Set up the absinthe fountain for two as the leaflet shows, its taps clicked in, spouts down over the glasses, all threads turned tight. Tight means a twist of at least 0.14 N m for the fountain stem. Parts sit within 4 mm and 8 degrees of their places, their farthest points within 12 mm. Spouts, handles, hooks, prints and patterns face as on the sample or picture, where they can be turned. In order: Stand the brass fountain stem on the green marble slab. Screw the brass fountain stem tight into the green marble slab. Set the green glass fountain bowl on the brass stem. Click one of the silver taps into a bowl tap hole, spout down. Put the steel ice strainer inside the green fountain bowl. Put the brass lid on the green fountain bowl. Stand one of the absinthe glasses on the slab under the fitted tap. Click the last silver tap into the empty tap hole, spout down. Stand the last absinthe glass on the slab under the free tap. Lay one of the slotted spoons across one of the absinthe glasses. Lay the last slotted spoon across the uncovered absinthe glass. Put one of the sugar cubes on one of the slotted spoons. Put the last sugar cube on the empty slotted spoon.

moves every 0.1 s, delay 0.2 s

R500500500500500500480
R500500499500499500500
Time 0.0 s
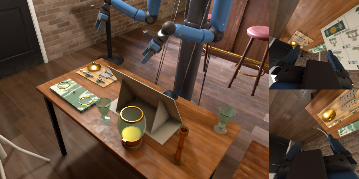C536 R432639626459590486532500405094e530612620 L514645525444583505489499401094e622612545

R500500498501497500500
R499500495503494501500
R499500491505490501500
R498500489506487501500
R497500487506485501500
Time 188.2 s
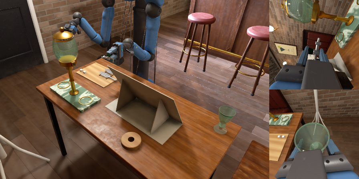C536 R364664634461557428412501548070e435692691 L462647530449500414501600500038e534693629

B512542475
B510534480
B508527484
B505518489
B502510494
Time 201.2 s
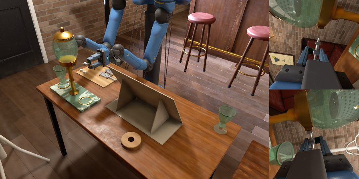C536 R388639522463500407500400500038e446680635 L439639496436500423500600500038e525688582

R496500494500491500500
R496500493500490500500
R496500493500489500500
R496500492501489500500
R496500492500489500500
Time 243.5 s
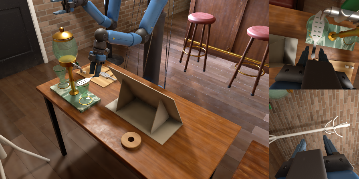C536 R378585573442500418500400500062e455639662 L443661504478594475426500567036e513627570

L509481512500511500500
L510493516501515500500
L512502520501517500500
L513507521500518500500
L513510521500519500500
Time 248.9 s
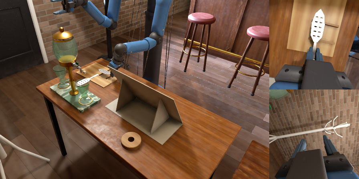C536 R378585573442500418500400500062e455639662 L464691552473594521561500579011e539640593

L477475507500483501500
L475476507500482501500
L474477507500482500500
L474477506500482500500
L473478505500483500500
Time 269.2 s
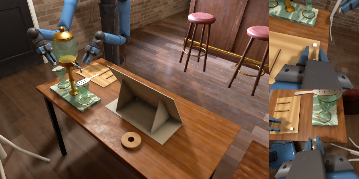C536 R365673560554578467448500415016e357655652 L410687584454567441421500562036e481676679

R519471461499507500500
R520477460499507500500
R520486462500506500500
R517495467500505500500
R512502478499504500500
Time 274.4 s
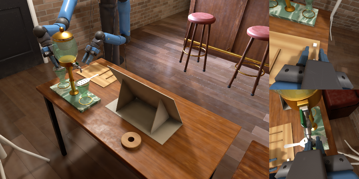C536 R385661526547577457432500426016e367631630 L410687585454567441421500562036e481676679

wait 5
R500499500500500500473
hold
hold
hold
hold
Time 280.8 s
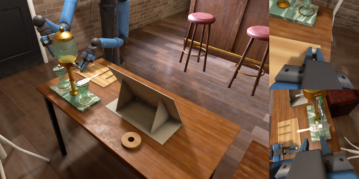C536 R380651545547577457432500426041e364644639 L403698577455567441421500561015e477676673

L501479500
L503472497
L509469487500501500500
L516469477500502500500
L520471469500503500500
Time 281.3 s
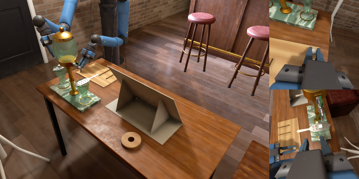C536 R380651545547577457432500426041e364644639 L404689576455567441421500561015e476676671

L522474464500503500500
L522476461500502500500
L521477460500502500500
L519479458
L518480457500501500500
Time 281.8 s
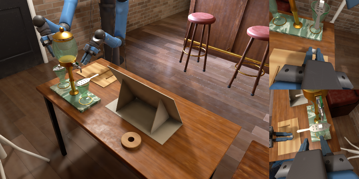C536 R380651545547577457432500426041e364644640 L414674559452567444424500565015e470674656

L517481456500501500500
L516482455500501500500
L514483454
L513484453
L513486452
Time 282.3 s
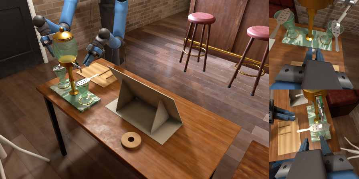C536 R380651545547577457432500426041e364644640 L424663535450567445426499567015e468666633

L512488452
L511491452
L509494452499500500500
L505498457
L502502465
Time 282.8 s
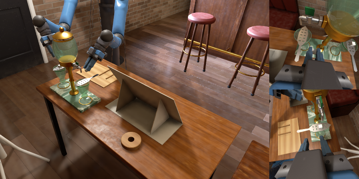C536 R380651545547577457432500426041e364644640 L431656508450567446426499567015e470651612

L499504476
L498504487
L498503495
hold
hold
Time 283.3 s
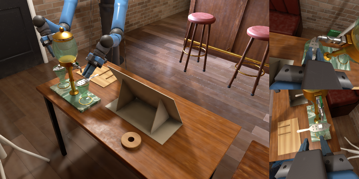C536 R380651545547577457432500426041e364644640 L432657491450567445426499567015e470638600

hold
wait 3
L499500501
hold
hold
hold
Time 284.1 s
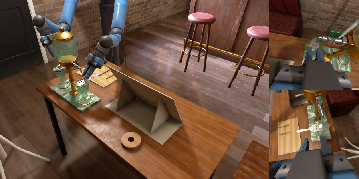C536 R380651545547577457432500426041e364644639 L432658491450567445426500567015e470638601

L497500497
L494501494
L491502492500500499500
L491503492
L493505495
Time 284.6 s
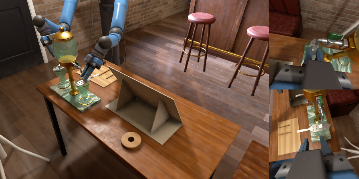C536 R380651545547577457432500426041e364644639 L430658489450567445426500567015e469636600

L497505498
L500503500
hold
hold
hold
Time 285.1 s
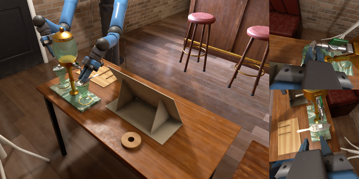C536 R380651545547577457432500426041e364644639 L428660487450567445426500567015e467634598

L500500500500500500525
hold
hold
hold
hold
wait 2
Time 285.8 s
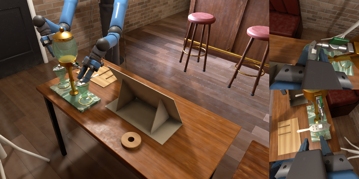C536 R380651545547577457432500426041e364644639 L428661487450567445426500567040e467634598

hold
L502497503
L505493506
L510487510
L513482515
L517479520
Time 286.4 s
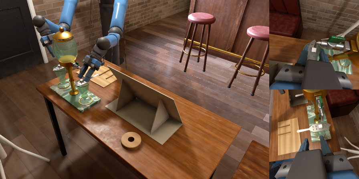C536 R380651545547577457432500426041e364644639 L429658489450567445426500567040e468635599

L521477524
L526481528
L527486530500500500500
L525490527
L520493522
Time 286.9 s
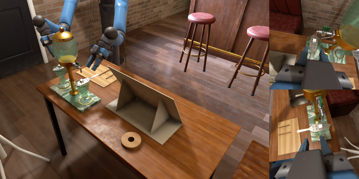C536 R380651545547577457432500426041e364644639 L441648502451567445426501567040e473644605

L514495515
L508497509
L504499504
L501499501
hold
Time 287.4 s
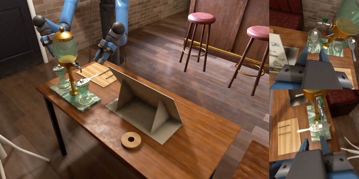C536 R380651545547577457432500426041e364644640 L449645511451567445426501567040e478649610

hold
R504500503 L499504500501500499500
R509501507 L498509498502500498500
R518503512 L497517496504500496500
R526505517 L496523495505500495500
R532505522 L496525495505500495500
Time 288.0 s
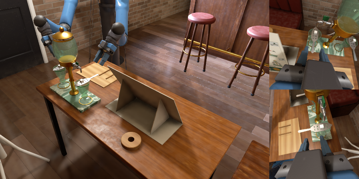C536 R382651546547577457432500426041e365645640 L449647510452569446426501567040e477649610

R536506525 L496523495505500496500
R537508523 L495518495503500497500
R534509518 L496513495502500498500
R528512510 L496511495
R522515501 L495510494
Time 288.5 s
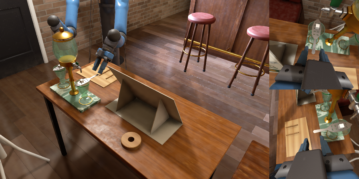C536 R399655558546577457432500426041e374654649 L446659507457577452426501567040e475647608

R517517493 L495509495
R513516489 L496506496
R509513490 L498503498
R505508493
R502504497
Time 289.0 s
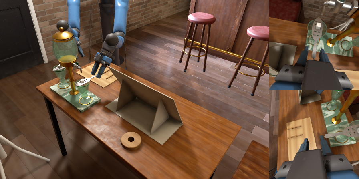C536 R411663558547578457432500426041e379657652 L444664505458578453426500567040e473646607

hold
hold
hold
L500500500500500500468
hold
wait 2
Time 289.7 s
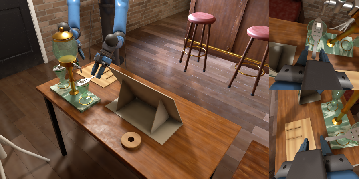C536 R412666556547577457432500426041e380656652 L444665504458578453426500567040e473646607

L500499501
hold
hold
hold
R499500499 L500500500500500500496
R498499498
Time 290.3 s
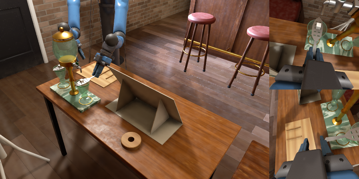C536 R412666556547577457432500426041e380656652 L444665505458578453426500567012e473646607

R498499497 L499499500
R497500497 L499499499
R497499497
R497499498
R498499498 L499499500
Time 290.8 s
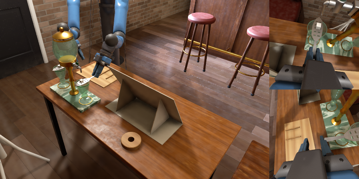C536 R411666554547577457432500426041e379656651 L443665504458578453426500567012e473646607

R498500498
hold
hold
hold
hold
L500500500500500500528
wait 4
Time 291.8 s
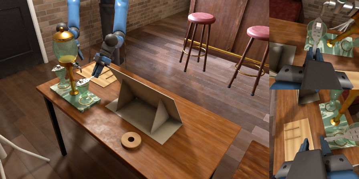C536 R410666553547577457432500426041e379655650 L443665504458578453426500567012e473646607

hold
hold
hold
R499497502 L500496500499500501500
R497493505 L499492499498500502500
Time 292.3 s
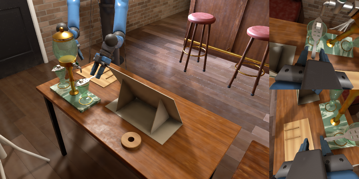C536 R410666553547577457432500426041e379655650 L443665504458578453426500567040e473646607

R493488507 L495487496497500503500
R489483508 L489484490496500504500
R481483500 L485485485495500504500
R473488487 L483491482496500503500
R468493476501500500500 L481496481497500503500
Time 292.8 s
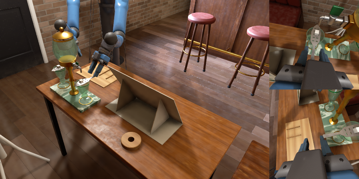C536 R407660556547577457432500426041e377655650 L440659501454573449426500567040e473645606

R465494470 L481497480497500503500
R467494469 L484497483497499502500
R471495470 L489498488498499501500
R477496470 L494498494499500501500
R482497470
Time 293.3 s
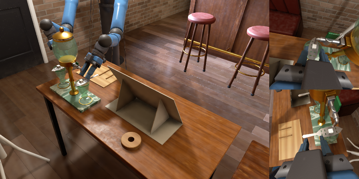C536 R389656542547578458432501426041e369645640 L430657491451568445426500567040e469638600

R488498474
R493498482
R497499490 L500500500
hold
hold
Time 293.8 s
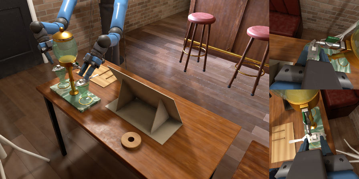C536 R381655528547578458432501426041e365631630 L430657490450567445426500567040e468636599

hold
R502503498 L499501499
R504506496 L497504497
R506508495 L495506495
R507510495 L495507495
